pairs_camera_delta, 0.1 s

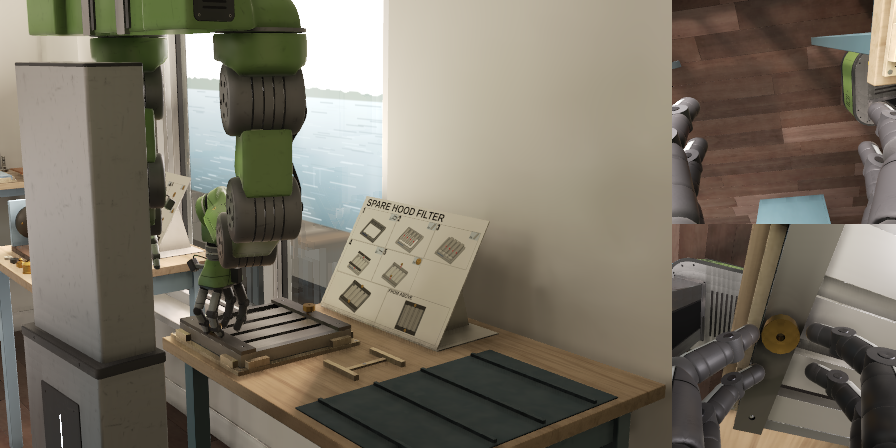R -239 216 1798, 0 98 20, 56 -17 81, 36, tips 19 -26 146, 18 26 147, -18 25 146, -18 -25 146. L -462 80 2015, 0 98 20, 47 17 -86, 126, tips 18 74 147, 18 -74 147, -18 -74 147, -18 74 147. Base. Camera 626, 0 -98 -20

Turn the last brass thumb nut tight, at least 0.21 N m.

R: position x=+0 y=+1 z=-1 rotation rx=-0.1 ry=+2.0 rz=+0.4 grip=-3 thumb thumb_x=-1 thumb_y=+2 thumb_z=+0 index index_x=+0 index_y=-4 index_z=-1 middle middle_x=+0 middle_y=-3 middle_z=+0 ring ring_x=+0 ring_y=+2 ring_z=+0 | L: position x=+0 y=+0 z=+0 | base forward=+0 left=+0 turn_left=+0.0
